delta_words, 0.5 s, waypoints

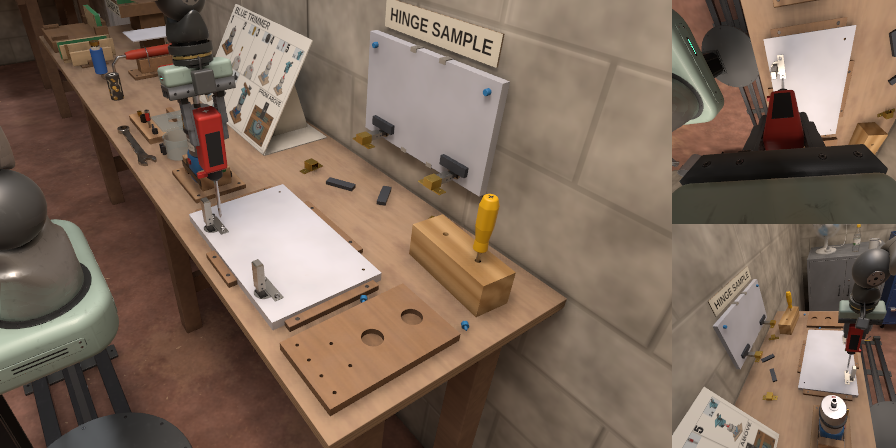R -213 397 811, 10 98 -15, 85 -1 52, 42. Camera 624, 1 58 81, 100 -1 0

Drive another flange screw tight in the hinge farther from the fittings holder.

R down 5 close 10
